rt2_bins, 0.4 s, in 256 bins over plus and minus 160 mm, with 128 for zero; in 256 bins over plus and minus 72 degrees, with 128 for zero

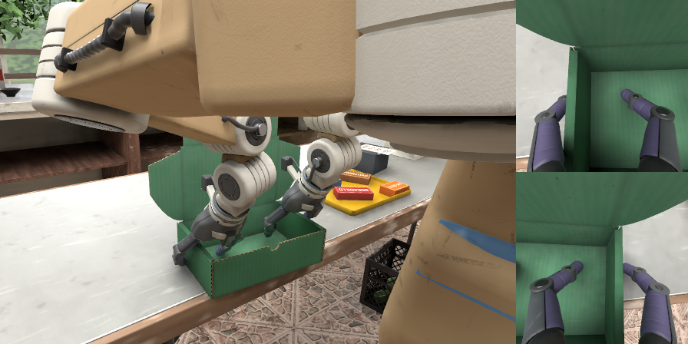R 469 -80 832, 55 -11 -83, -13 -99 5, 57, tips 0 -37 146, 0 37 147. L 491 104 819, 56 -3 -82, -10 -99 -3, 58, tips 0 37 146, 0 -37 147. Base. Camera -18 402 1183, 73 -60 -32, -63 -78 4

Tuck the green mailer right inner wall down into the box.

0 132 125 126 132 118 128 139 128 128 128 128 128 128 134 128 135 122 119 126 131 128 128 128 128 128 128 128 128 128
